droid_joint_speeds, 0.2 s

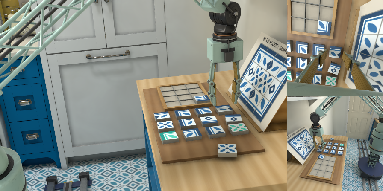R joints -30 53 78 0 49 -60, 839 465 72, 0 0 -100, 100 -1 0, 69. Torso joints 153. Camera 420 -867 667, 7 92 -38, 99 -11 -8

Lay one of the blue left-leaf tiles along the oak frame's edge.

[0.00, 0.04, 0.01, 0.00, -0.05, 0.00, 0.61, 0.000]
